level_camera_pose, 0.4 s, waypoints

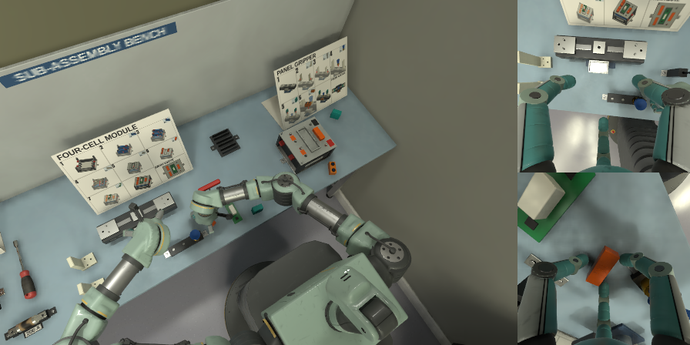R -86 1199 306, 0 100 0, -64 0 -77, 52, tips 0 -34 146, 30 17 147, -29 17 147. L -255 982 212, -27 92 29, 43 -15 89, 92, tips 0 54 147, 46 -27 147, -46 -27 147. Base. Camera 1218, 9 91 40, 99 -10 0
R478800327500600500436500423052t500500500i500500500m500500500 L436746303473592529543485589092t500500500i500500500m500500500 B500500500

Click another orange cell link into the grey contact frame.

R478800327500600500436500423027t500516501i490494500m510494500 L436746303473592529543485589093i501499500m499499500
